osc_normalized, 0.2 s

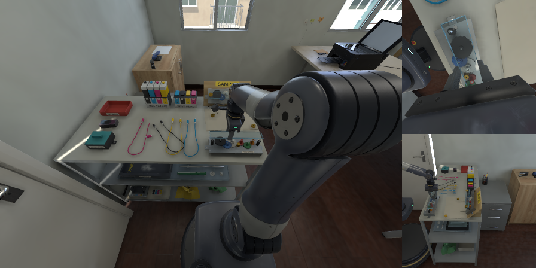R 437 16 98, 1 1 -100, 100 -1 1, 43. Base. Head 0 50. Camera 17 153 594, 64 0 -77, 0 -100 0

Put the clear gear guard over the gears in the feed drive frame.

[-0.084, -0.005, -0.011, -0.001, 0.007, -0.012, 0.40, 0.000, 0.000, 0.000, 0.000, 0.000]
